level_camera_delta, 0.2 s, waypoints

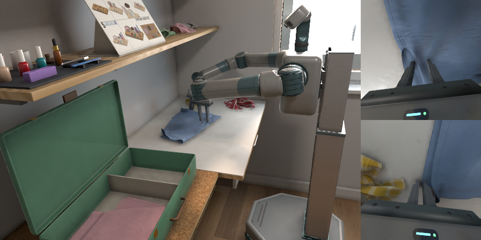R 35 721 1978, -21 96 21, -58 5 -81, 12. L 116 717 1743, 7 99 12, -83 -1 56, 41. Base. Camera 738, -2 38 93, 100 7 0

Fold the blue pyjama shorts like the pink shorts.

R500503501500500500501 L501500499500500499498 B500500500
